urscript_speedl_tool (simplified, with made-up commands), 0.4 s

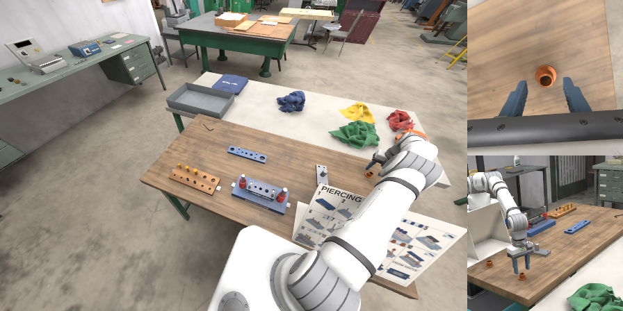R 765 716 461, -1 100 -1, 79 0 -61, 51. Base. Camera 766, 0 79 62, 100 0 0

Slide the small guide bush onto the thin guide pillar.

speedl(in_tool([-0.002, 0.003, 0.050, 0.00, 0.00, 0.00]), a=5)
rq_move(137)
set_base([0.000, 0.000, 0.000])
